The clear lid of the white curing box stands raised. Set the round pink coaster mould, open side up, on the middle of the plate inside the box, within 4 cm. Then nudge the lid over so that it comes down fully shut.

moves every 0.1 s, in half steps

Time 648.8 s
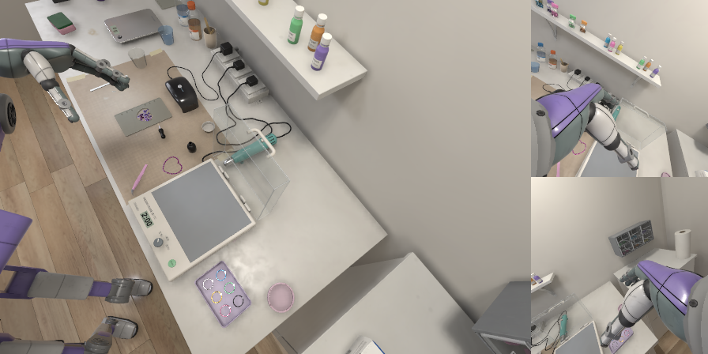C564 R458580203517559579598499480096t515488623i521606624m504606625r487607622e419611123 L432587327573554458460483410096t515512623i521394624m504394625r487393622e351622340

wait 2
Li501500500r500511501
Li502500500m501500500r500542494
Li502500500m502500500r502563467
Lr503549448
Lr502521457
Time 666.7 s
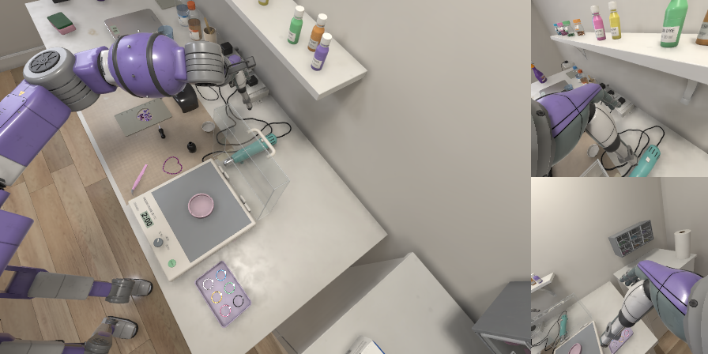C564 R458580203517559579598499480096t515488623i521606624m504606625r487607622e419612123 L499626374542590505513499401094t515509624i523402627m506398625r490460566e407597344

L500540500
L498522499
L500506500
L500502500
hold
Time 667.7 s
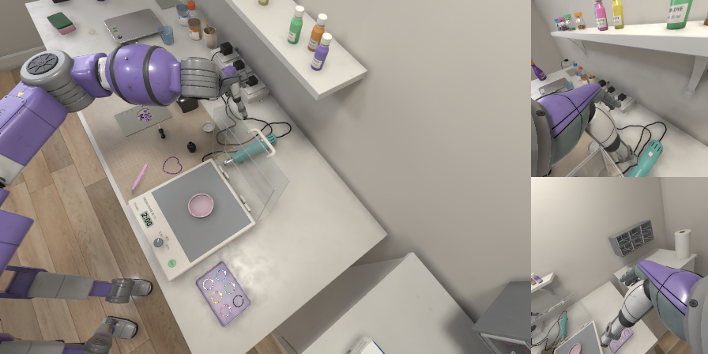C564 R458580203517559579598499480096t515488623i521606624m504606625r487607622e419612123 L494630371543590506513500401094t515509624i523402627m506398625r490460566e402601346

L446488462
L441488456t498500500
L439488454499500502500
L438492456498500503500
L438500456t498501500
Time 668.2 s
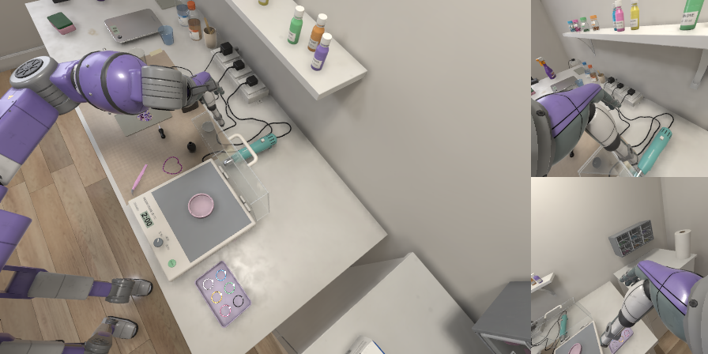C564 R458580203517559579598499480096t515488623i521606624m504606625r487607622e419612123 L479627360542591506513500401093t516508624i523402627m506398625r490460566e392607348

L440506457499502504500
L441514458
L441524458t498501499e462520499
L448536463e461520498
L453544466498500503500e463518497
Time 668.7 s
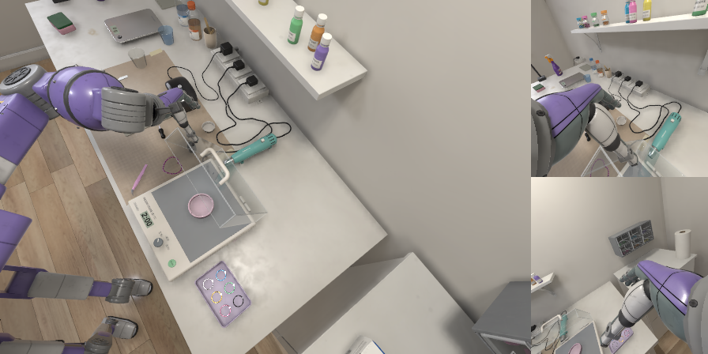C564 R458580203517559579598499480096t515488623i521606624m504606625r487607622e419612123 L463632349540591506513500401093t515508624i523402627m506398625r490460566e382613348

L463544473t498501500
L472540481t498500500
L480538487501500503500
L483538489
L488538489t501500500
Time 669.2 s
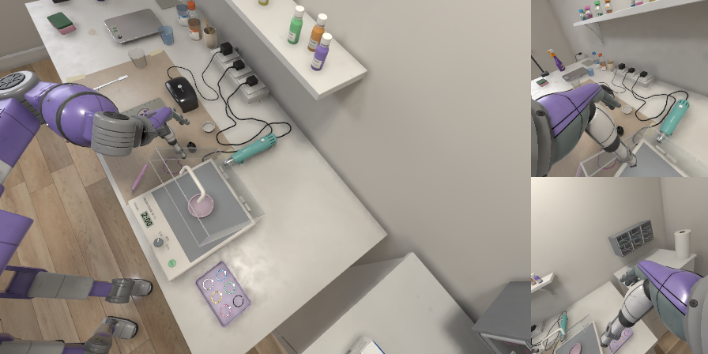C564 R458580203517559579598499480096t515488623i521606624m504606625r487607622e419612123 L456643344539592505513501401094t513509624i523402627m506398625r490460566e375617347

L488536492
L492530494
L493524496499500502500
L497514498
L498506499
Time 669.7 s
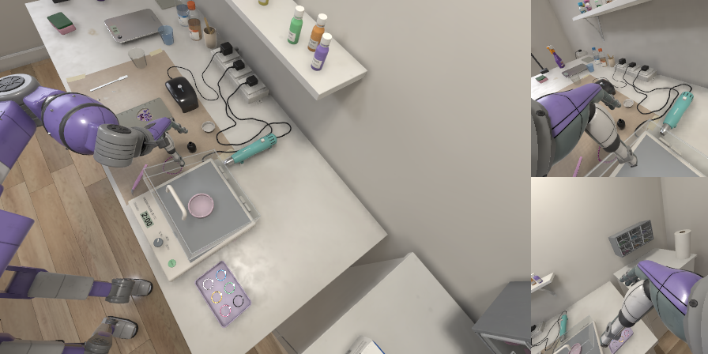C564 R458580203517559579598499480096t515488623i521606624m504606625r487607622e419612123 L454650342538592505513500401094t514509624i523402627m506398625r490460566e372618347

hold
hold
hold
L503486502
L507470507
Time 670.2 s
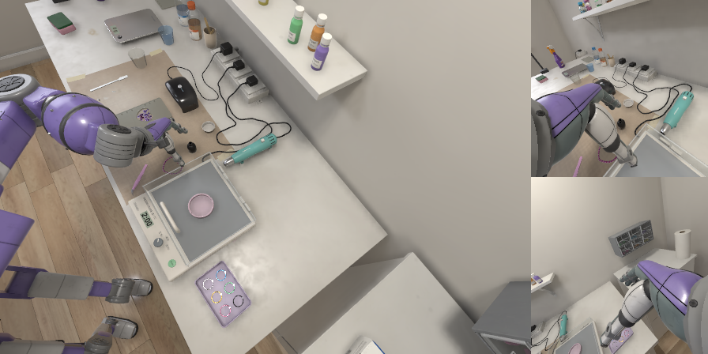C564 R458580203517559579598499480096t515488623i521606624m504606625r487607622e419612123 L454649342538592505513500401094t514509624i523402627m506398625r490460566e372618347

L509454516e509488504
L505444525
L497436537
L492436548
L487446552
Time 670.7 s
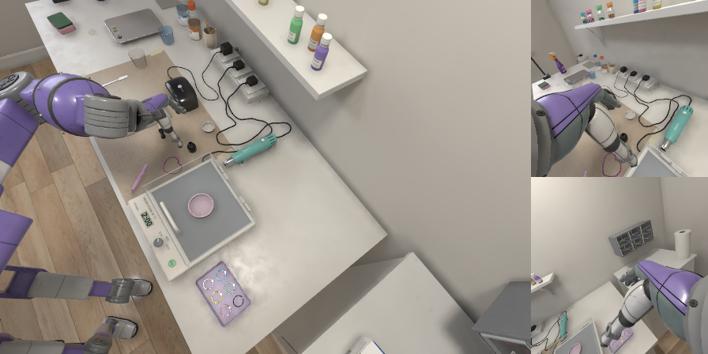C564 R458580203517559579598499480096t515488623i521606624m504606625r487607622e419612123 L454634350538592505513500401094t514509624i523402627m506398625r490460566e374617347

L483462547e481496499
L486474536e478492500
L491482525e486492500
L497492512e493496500
Le494498501
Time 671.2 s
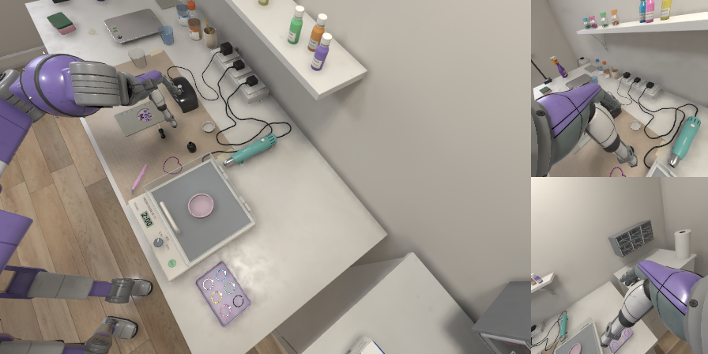C564 R458580203517559579598499480096t515488623i521606624m504606625r487607622e419611123 L451627358538592505513500401094t514509624i523402627m506398625r490460566e370616347

L500500500
hold
hold
hold
hold
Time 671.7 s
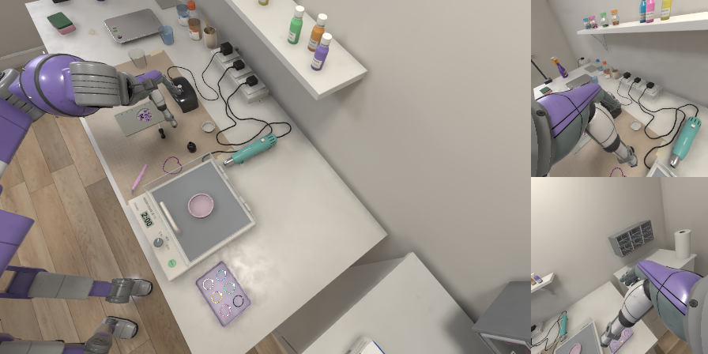C564 R458580203517559579598499480096t515488623i521606624m504606625r487607622e419612123 L451627359538592505513500401094t514509624i523402627m506398625r490460566e370616347

hold
hold
hold
hold
hold
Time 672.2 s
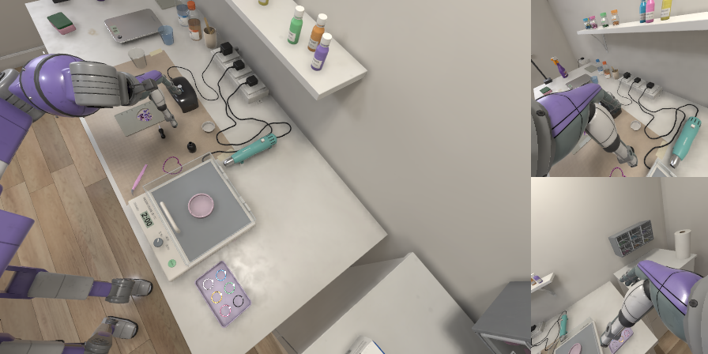C564 R458580203517559579598499480096t515488623i521606624m504606625r487607622e419612123 L451627359538592505513500401094t514509624i523402627m506398625r490460566e370616347

hold
hold
hold
hold
hold
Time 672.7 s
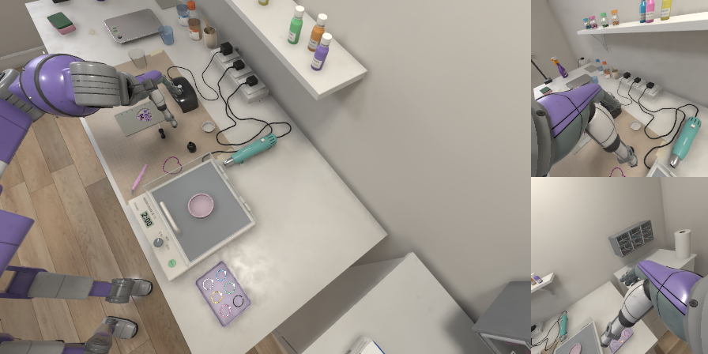C564 R458580203517559579598499480096t515488623i521606624m504606625r487607622e419612123 L451627359538592505513500401094t514509624i523402627m506398625r490460566e370616347

done
